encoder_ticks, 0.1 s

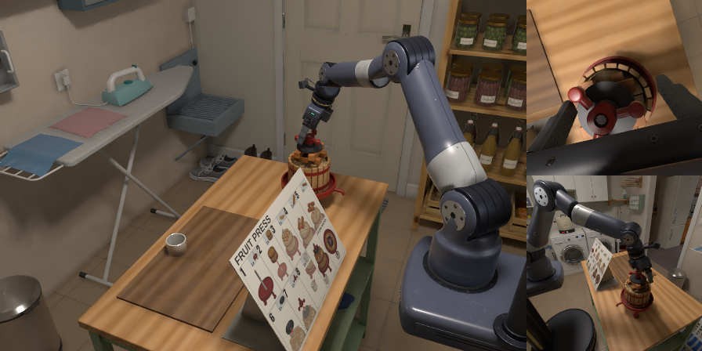R joints 41 51 57 15 56 -45, 572 -386 249, 36 -2 -93, -6 -100 0, 99. Torso joints 585. Base. Camera 127 928 942, 36 -77 -52, -91 -40 -3
2520,2632,2693,2223,2687,1540,99,585,0,0,2048

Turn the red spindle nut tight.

2530,2608,2737,2231,2673,1516,59,585,0,0,2048
